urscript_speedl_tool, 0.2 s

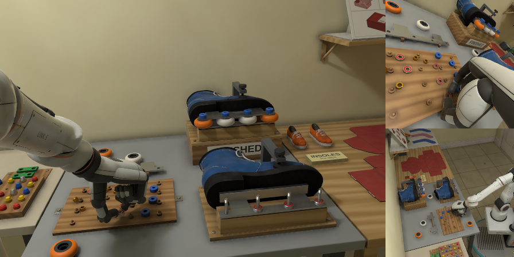R -201 490 661, 0 100 0, 63 0 78, 5, tips 24 46 155, 26 82 157, 10 63 90, -14 59 80, -31 59 73. Base. Camera 516, -2 38 93, 100 5 0

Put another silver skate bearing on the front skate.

speedl(in_tool([-0.104, 0.046, -0.118, 0.00, -0.01, 0.09]), a=5)
rq_move(255)
set_thumb([0.000, 0.000, 0.000])
set_index([0.000, 0.000, 0.000])
set_middle([0.000, 0.003, -0.005])
set_ring([-0.004, 0.007, -0.004])
set_little([0.000, 0.000, 0.000])
set_base([0.000, 0.000, 0.00])
